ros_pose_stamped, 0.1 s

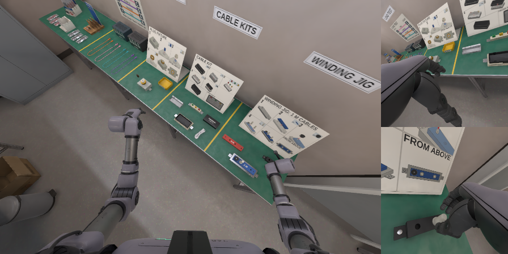R 311 -609 58, 0 0 -100, 17 -99 0, 30, tips 15 25 125, 23 70 125, 5 70 125, -11 40 66, -27 38 59. L 537 316 236, 0 0 -100, -100 0 0, 96, tips 15 12 123, 26 -105 124, 5 -106 125, -16 -106 122, -40 -102 103. Base. Camera 216 1 968, 36 1 -93, 2 -100 0
right_pose: {position: {x: 0.3106, y: -0.6087, z: 0.0580}, orientation: {x: -0.996, y: -0.086, z: -0.001, w: 0.000}}
right_gripper: {position: 0.0302}
right_thumb: {thumb_x: 0.0152, thumb_y: 0.0249, thumb_z: 0.1246}
right_index: {index_x: 0.0226, index_y: 0.0702, index_z: 0.1250}
right_middle: {middle_x: 0.0050, middle_y: 0.0700, middle_z: 0.1250}
right_ring: {ring_x: -0.0113, ring_y: 0.0403, ring_z: 0.0659}
right_little: {little_x: -0.0271, little_y: 0.0378, little_z: 0.0595}
left_pose: {position: {x: 0.5370, y: 0.3157, z: 0.2362}, orientation: {x: -0.707, y: 0.707, z: 0.000, w: 0.000}}
left_gripper: {position: 0.0960}
left_thumb: {thumb_x: 0.0150, thumb_y: 0.0120, thumb_z: 0.1231}
left_index: {index_x: 0.0259, index_y: -0.1054, index_z: 0.1244}
left_middle: {middle_x: 0.0050, middle_y: -0.1062, middle_z: 0.1253}
left_ring: {ring_x: -0.0161, ring_y: -0.1063, ring_z: 0.1217}
left_little: {little_x: -0.0397, little_y: -0.1020, little_z: 0.1032}
base: {forward: 0.0000, left: 0.0000, turn_left: 0.000}

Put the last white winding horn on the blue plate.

right_pose: {position: {x: 0.3105, y: -0.6088, z: 0.0489}, orientation: {x: -0.996, y: -0.086, z: -0.001, w: -0.001}}
right_gripper: {position: 0.0227}
right_thumb: {thumb_x: 0.0152, thumb_y: 0.0298, thumb_z: 0.1246}
right_index: {index_x: 0.0226, index_y: 0.0666, index_z: 0.1250}
right_middle: {middle_x: 0.0050, middle_y: 0.0660, middle_z: 0.1250}
right_ring: {ring_x: -0.0113, ring_y: 0.0402, ring_z: 0.0660}
right_little: {little_x: -0.0275, little_y: 0.0382, little_z: 0.0590}
left_pose: {position: {x: 0.5370, y: 0.3156, z: 0.2362}, orientation: {x: -0.707, y: 0.707, z: 0.000, w: 0.000}}
base: {forward: 0.0000, left: -0.0001, turn_left: 0.000}
